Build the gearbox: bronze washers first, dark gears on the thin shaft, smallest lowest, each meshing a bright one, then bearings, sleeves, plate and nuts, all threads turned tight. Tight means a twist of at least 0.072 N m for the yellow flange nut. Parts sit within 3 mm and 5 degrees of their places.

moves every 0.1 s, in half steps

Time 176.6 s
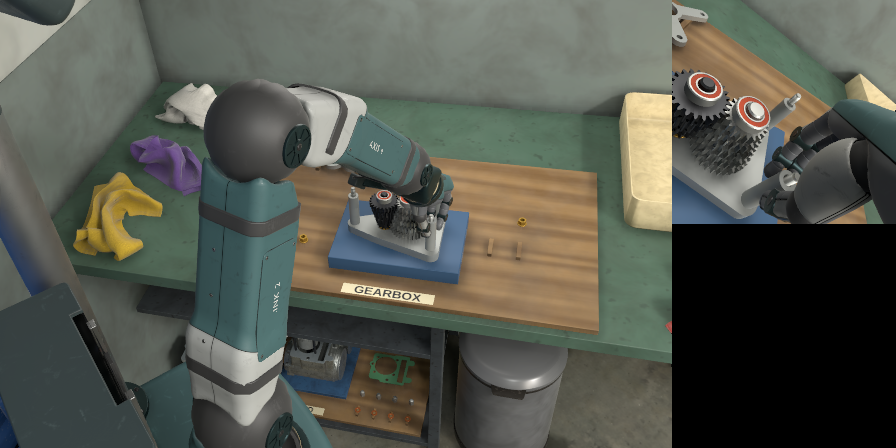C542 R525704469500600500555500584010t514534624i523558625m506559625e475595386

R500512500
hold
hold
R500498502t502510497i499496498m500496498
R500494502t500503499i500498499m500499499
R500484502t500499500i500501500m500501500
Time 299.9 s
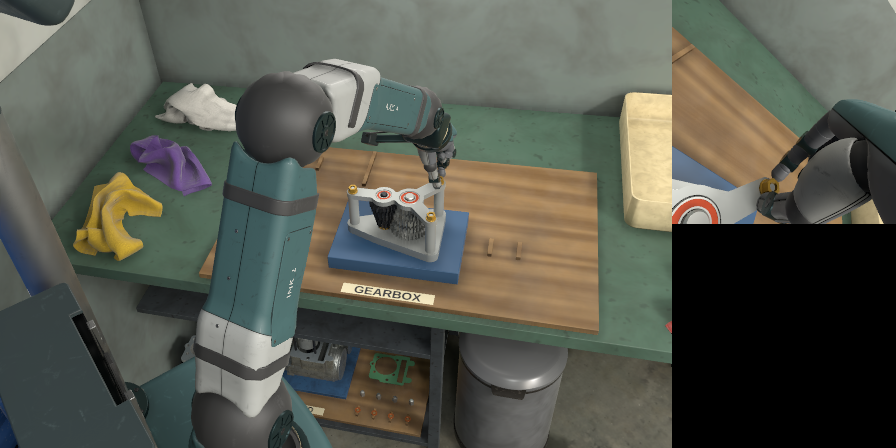C542 R531696492509600499539498592005t515532625i515560626m506544574e481600398

Rt501505500i501494500
Rt500502499i500498499
Rt501513496i502487495m500500499
R500502500t503525489i505476488m500500497
Rt505533484i507469483
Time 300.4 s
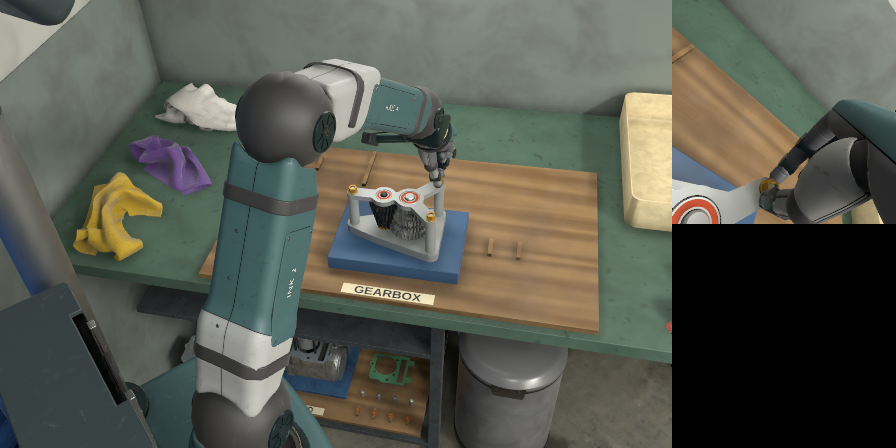C542 R531696492509600499539498592000t515535624i516557625m507544572e481600398

Rm500500497
R502500500502506504500i506470484m500500497
R502502500505516512500m500500497
R504504498509526517500m500500497
R504504498511528519500
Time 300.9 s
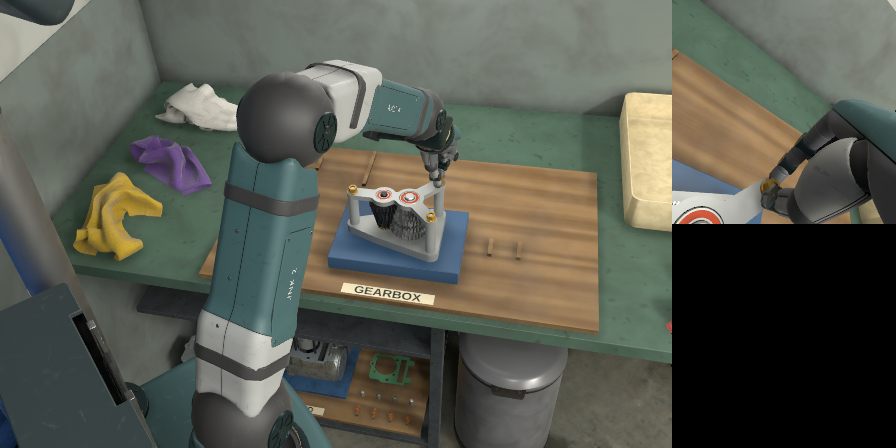C542 R531696492501600503551497586000t513536624i517557625m507544568e481600398

R504506498511528519500m500500497
R504506498511528517500
R504506496513528517500
R504506496515528517500t509530486m500500497
R504506496511522513500
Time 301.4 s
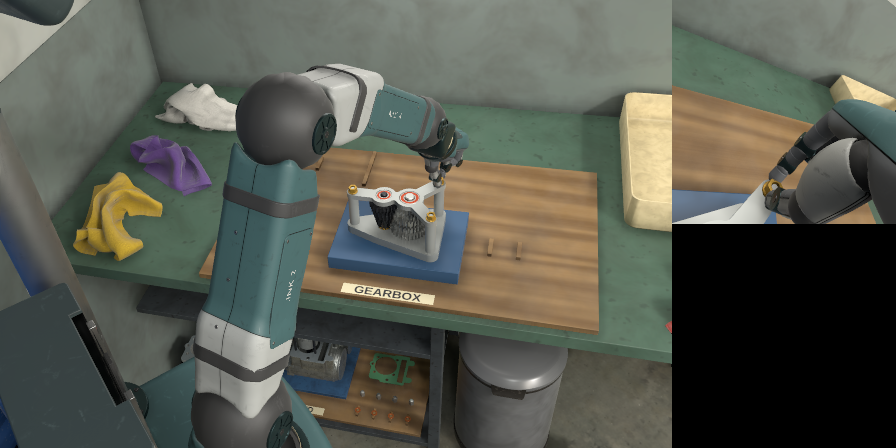C542 R531696492488598516570497571000t510537623i517557625m507544564e481600397

R504506498506512508500
Rt512530486m500501499
hold
R502506500500500500500
R502504500t507516495i502484494
R502500500498500502500t499500500i500499500m500499500
R502498500496500502500t500498500i500502500
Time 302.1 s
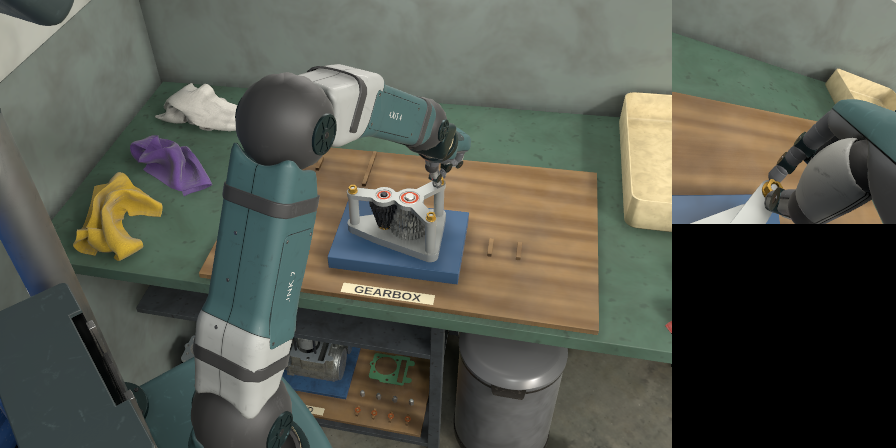C542 R531696492486598517573499569001t510536623i517557626m507545563e481600397

Rt500496500i500504500
Rt502492500i499509500m500500502
Rt504491500i498510499m500499507
Rt504494501i498506500m500499509
Rt503498501
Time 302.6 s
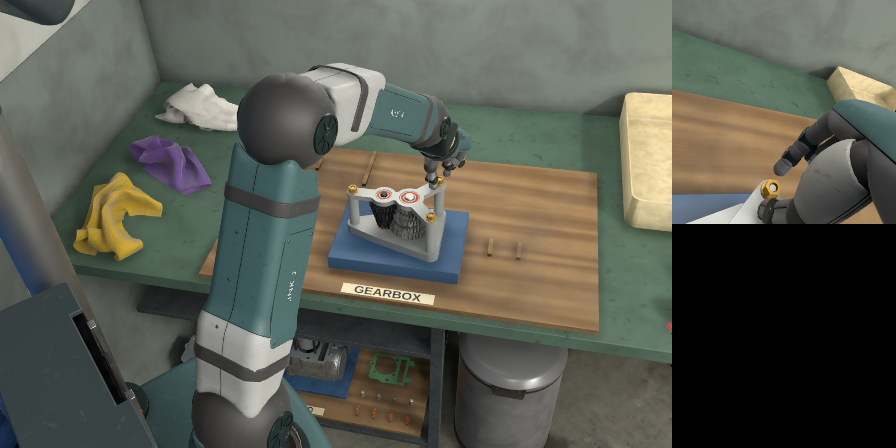C542 R531696492486598515573500569014t513526624i516568625m507543569e481600397

Rm500500502
R500492500498498500500t502489500i500511500m499500502
R500478500496494496500m499500502
R498456502494488492500t501490500
R498434502491482489500m500501502
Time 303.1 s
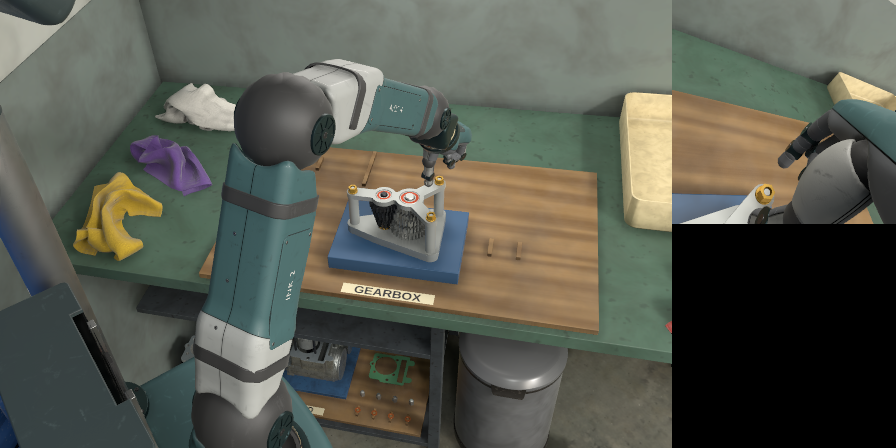C542 R531691492488598513569499572030t515516624i515578625m506543573e480599395

R498418502489476485500
R498410502487472483500
R498416502489474485500
R498432502491480489500
R498456502494488494500
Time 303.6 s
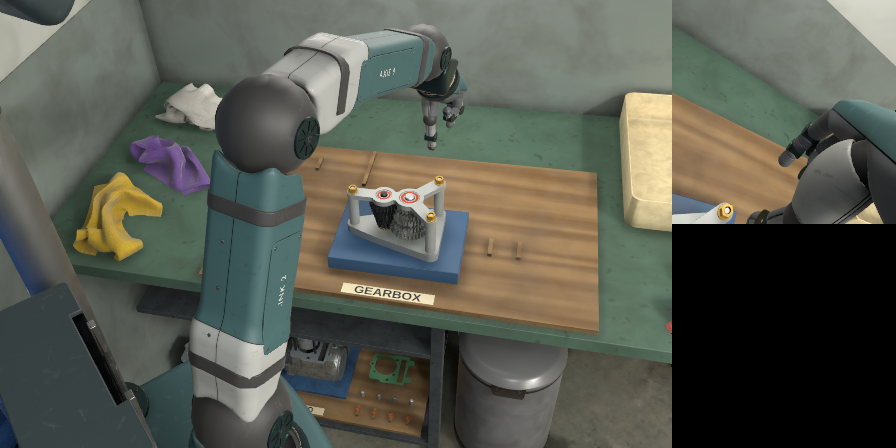C542 R531670492499600501552500585032t515514625i515579625m506544574e477596391

hold
R500496500
hold
hold
hold
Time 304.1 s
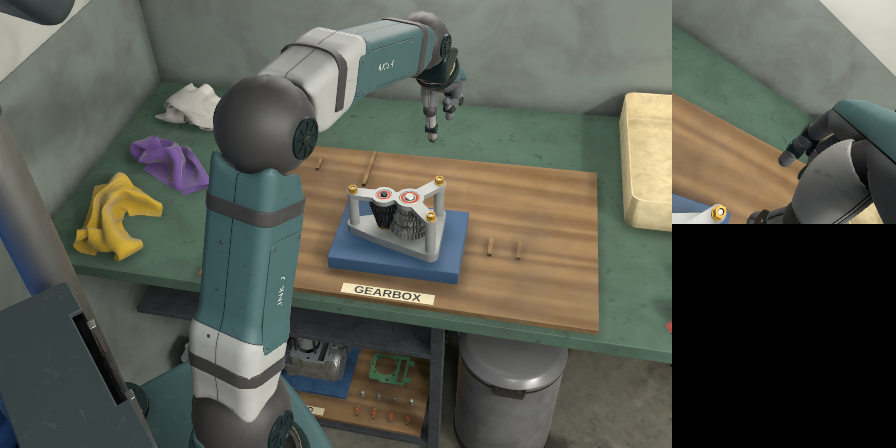C542 R531668492500600500551500586032t515514625i515579625m506544574e477596390

hold
hold
hold
hold
hold
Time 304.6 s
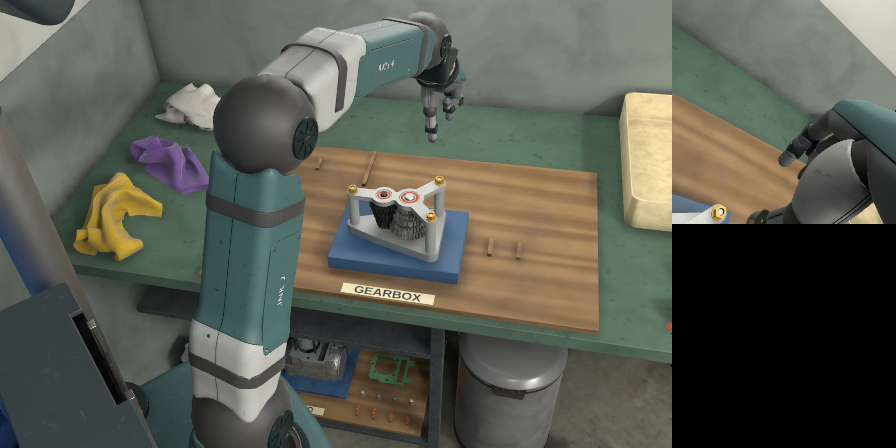C542 R531668492500600500551500586032t515514625i515579625m506544574e477596391

done
